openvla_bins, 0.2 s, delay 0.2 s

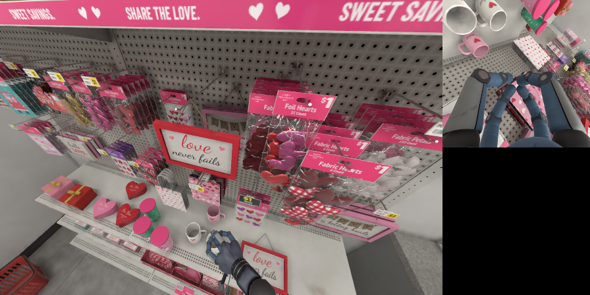R -29 361 595, -55 -13 82, -26 -91 -32, 15, tips 0 -19 143, 12 0 141, 0 12 141, -12 0 141. Base. Camera 1779, 0 -75 -66

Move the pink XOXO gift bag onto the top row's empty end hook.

130 112 121 129 123 157 58 128 128 128 128 128 128 128 128 128 128 128 128 128 128 128
